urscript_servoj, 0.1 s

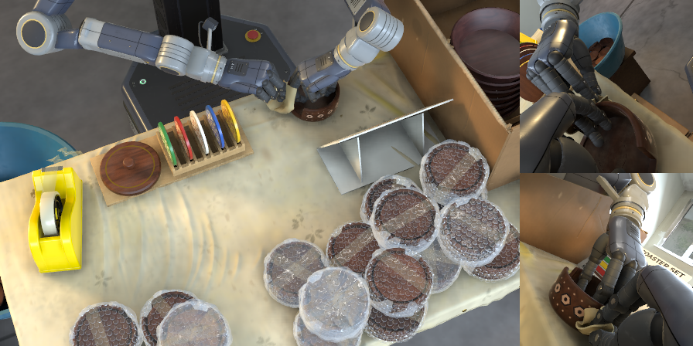R joints 68 44 -103 106 64 -18 -19, 484 -26 28, 38 49 -78, 55 56 62, 0, tips 17 36 124, 23 46 124, 6 43 123, -10 43 55, -22 42 50. L joints 2 53 -21 61 57 -109 -82, 513 40 24, 0 0 -100, 38 92 0, 40, tips 16 -23 124, 22 -85 126, 4 -72 125, -10 -37 59, -21 -37 54. Torso joints 425. Camera 1364 -508 1408, -46 22 -86, 46 89 -2
servoj([1.1876, 0.7633, -1.7998, 1.8473, 1.1195, -0.3221, -0.3369]) # right
rq_move(255) # right
set_thumb([0.017, 0.036, 0.124]) # right
set_index([0.023, 0.046, 0.124]) # right
set_middle([0.006, 0.043, 0.123]) # right
set_ring([-0.010, 0.043, 0.055]) # right
set_little([-0.022, 0.042, 0.050]) # right
servoj([0.0400, 0.9234, -0.3664, 1.0562, 0.9985, -1.9073, -1.4245]) # left
rq_move(148) # left
set_thumb([0.016, -0.023, 0.124]) # left
set_index([0.022, -0.085, 0.126]) # left
set_middle([0.004, -0.072, 0.125]) # left
set_ring([-0.010, -0.037, 0.059]) # left
set_little([-0.021, -0.037, 0.054]) # left
set_torso([0.425])

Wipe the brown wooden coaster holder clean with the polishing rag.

servoj([1.1646, 0.8067, -1.8050, 1.8336, 1.1850, -0.2936, -0.3683]) # right
set_thumb([0.019, 0.068, 0.109]) # right
set_index([0.018, 0.031, 0.117]) # right
set_middle([0.004, 0.031, 0.115]) # right
set_ring([-0.010, 0.044, 0.055]) # right
servoj([-0.0062, 1.0553, -0.4523, 0.8232, 1.0585, -1.9971, -1.7451]) # left
rq_move(104) # left
set_thumb([0.018, -0.011, 0.126]) # left
set_index([0.019, -0.093, 0.125]) # left
set_middle([0.005, -0.077, 0.127]) # left
set_ring([-0.010, -0.037, 0.060]) # left
set_little([-0.021, -0.038, 0.054]) # left
